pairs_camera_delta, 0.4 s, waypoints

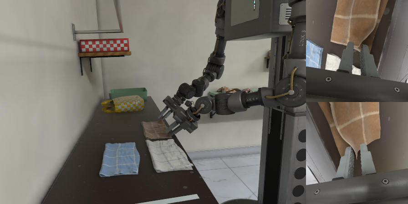R 45 89 1208, -69 72 5, -71 -66 -23, 14. L 76 136 977, -68 60 42, 72 66 23, 14. Base. Camera 1162, -4 -98 -20

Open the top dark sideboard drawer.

R: position x=+12 y=-4 z=+0 rotation rx=+0.0 ry=+0.2 rz=+0.3 | L: position x=+11 y=-4 z=+1 rotation rx=-0.1 ry=-0.1 rz=+0.5 | base forward=+0 left=+0 turn_left=+0.0
